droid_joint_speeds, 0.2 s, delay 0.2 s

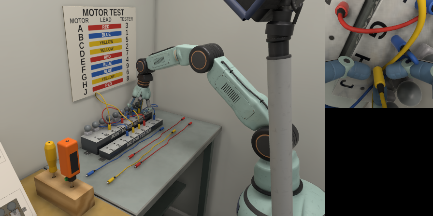R joints 13 35 64 6 59 -15, 630 -130 74, 18 0 -98, 98 1 18, 21, tips 0 -20 130, 15 9 133, -15 10 133. Torso joints 135. Base. Camera -106 853 587, 48 -80 -37, -85 -53 3

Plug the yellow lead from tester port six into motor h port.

[0.00, 0.00, 0.01, 0.00, 0.00, 0.00, 0.86, 0.000, 0.000, 0.000, 0.000, 0.000, 0.000, 0.001, -0.007, -0.004, 0.000, 0.000, 0.000, 0.00]
